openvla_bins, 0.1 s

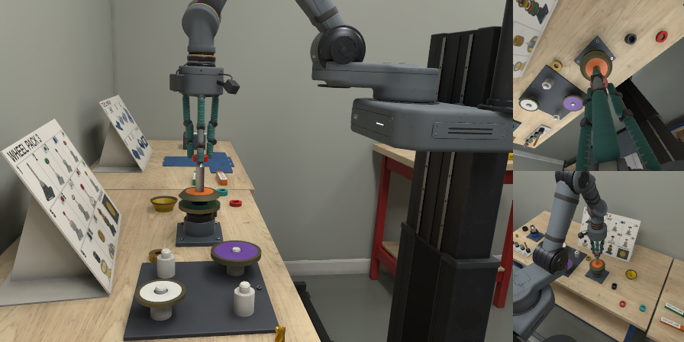R -132 -41 989, -4 97 23, -14 -24 96, 35. Base. Camera 403, 4 -97 -23

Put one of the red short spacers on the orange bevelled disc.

128 135 130 128 128 128 48 128 128 128
